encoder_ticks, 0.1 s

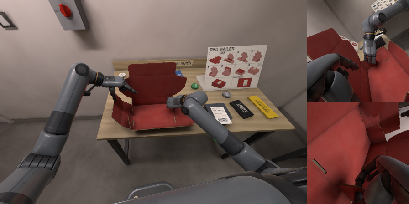R joints 2 38 -21 116 39 -55 -57, 555 -213 40, 54 -21 -81, 26 96 -8, 0, tips 18 32 106, 24 47 106, 6 45 63, -14 43 57. L joints 33 26 -14 98 80 -85 -44, 568 59 171, 0 -30 -96, -10 95 -29, 71, tips 17 13 122, 29 -105 124, 6 -44 75, -13 -40 67. Torso joints 668. Base. Head -10 50. Camera 123 -13 619, 64 -11 -76, -17 -98 0
2074,2476,1814,3367,2488,1421,1404,0,18,32,106,24,47,106,6,45,63,-14,43,57,2420,2340,1890,3164,2956,1084,1550,71,17,13,122,29,-105,124,6,-44,75,-13,-40,67,668,0,0,2048,1934,2616

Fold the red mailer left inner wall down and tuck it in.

2078,2472,1804,3349,2485,1423,1400,0,21,51,96,23,29,91,6,45,63,-13,43,57,2424,2338,1889,3156,2956,1085,1548,70,17,13,122,29,-105,123,6,-45,82,-13,-40,70,668,0,0,2048,1935,2616
